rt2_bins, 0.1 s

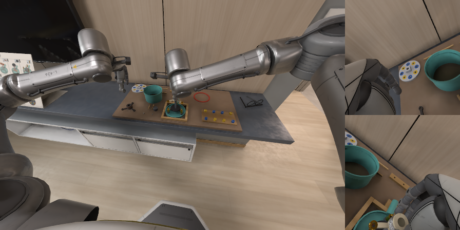R 615 72 124, 0 -1 -100, 100 2 0, 22, tips 15 31 134, 26 70 135, 6 69 136, -12 47 60. L 595 319 169, 0 0 -100, -97 -26 0, 36, tips 13 -14 126, 16 -87 128, 7 -47 80, -11 -43 71. Base. Head 9 45. Camera 135 14 480, 69 11 -71, 15 -99 0

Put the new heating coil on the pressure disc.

0 128 128 121 128 128 128 237 128 128 128 128 128 128 128 128 128 128 128 128 128 128 128 128 128 128 165 128 128 128 128 128 128 128 128 128 128 128 128 128 128 128 128 128
